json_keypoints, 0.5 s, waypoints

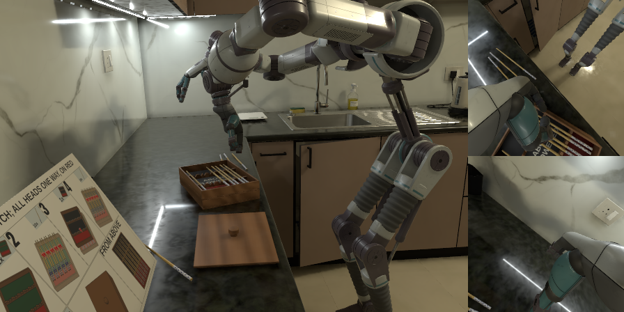R 676 -332 1066, 0 0 -100, 100 0 0, 119, tips 21 -14 152, 30 130 154, 6 130 154. L 589 71 928, 7 69 -72, 32 67 67, 3, tips 24 -41 133, 26 -75 136, 9 -54 93. Base. Camera 814 1361 1284, -16 -95 -28, -98 18 -4
{"right": {"points": [676.5, -331.3, 1185.6, 606.8, -331.6, 1065.7, 745.8, -331.5, 1065.5], "thumb": [21.3, -13.6, 151.9], "index": [29.9, 129.7, 153.6], "middle": [5.7, 130.4, 154.5]}, "left": {"points": [581.1, -11.4, 1015.2, 592.9, 78.8, 936.1, 585.5, 63.5, 920.8], "thumb": [23.8, -41.3, 132.9], "index": [26.5, -74.9, 135.7], "middle": [8.8, -54.0, 92.7]}, "base": [0.0, 0.0, 0.000]}

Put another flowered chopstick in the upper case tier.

{"right": {"points": [676.4, -331.4, 1186.5, 606.8, -331.6, 1066.5, 745.8, -331.5, 1066.5], "index": [30.0, 129.5, 153.6], "middle": [5.7, 130.2, 154.5]}, "left": {"points": [604.8, -54.0, 1007.3, 592.6, 40.4, 933.3, 598.3, 25.4, 916.9], "thumb": [23.9, -41.2, 132.9], "index": [26.4, -74.1, 135.6], "middle": [8.8, -53.8, 93.3]}, "base": [0.1, 0.0, 0.001]}
